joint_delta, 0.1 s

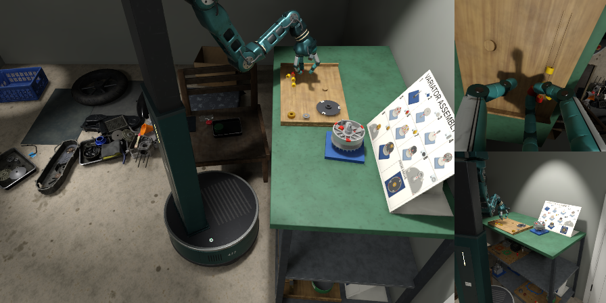R joints -10 21 95 -33 -90 -129, 534 21 82, 4 2 -100, -67 74 -1, 26, tips 0 -35 152, 13 8 153, -13 7 153. Torso joints 763. Base. Camera -290 -1075 964, 25 65 -72, 91 -42 -6

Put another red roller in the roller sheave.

R557487543487464513485t500500500i492495496m508495496 B500500500
